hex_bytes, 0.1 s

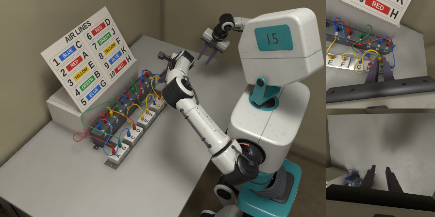R 212 1017 1321, -30 94 17, 82 34 -46, 36. L -2 1017 1174, -37 80 47, 21 -42 88, 14. Base. Camera 1173, 1 72 69, 100 -1 0

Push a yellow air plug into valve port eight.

800800800800800800B7B8E37D38868718D795FFFF800800800
